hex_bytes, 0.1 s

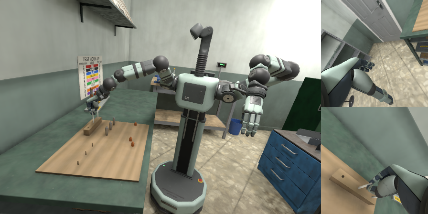R -347 350 756, 0 100 0, -98 0 18, 0, tips 13 31 104, 14 47 105, 5 37 61, -8 34 54. L 335 213 478, 0 100 0, 41 0 91, 81, tips 13 10 103, 18 -89 104, 3 -89 105, -11 -90 102. Base. Camera 455, 4 34 94, 99 -11 0

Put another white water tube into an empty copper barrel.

8018017CD800800800FFF7FE8177F980A7E87FD7FF8007F08008067ED800800800800800800000800800800800800800800800800800800800800800800
